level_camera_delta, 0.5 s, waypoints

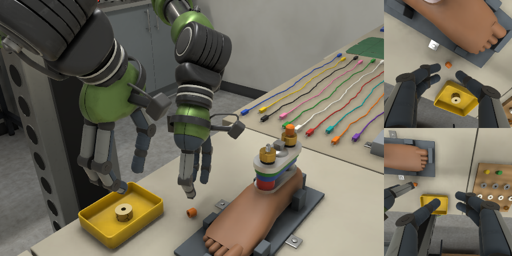R -99 272 399, 0 100 0, -54 0 -84, 28, tips 0 -23 146, 12 22 147, -12 23 146. L -10 386 524, -1 100 0, -29 0 -96, 28, tips 0 23 146, 12 -22 146, -12 -22 146. Base. Camera 464, -2 47 88, 100 4 0

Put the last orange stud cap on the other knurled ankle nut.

R500500500500500500499t500500499i500500500m500499500 L499520500500458500499t500500500i500500500m500500500 B500500500
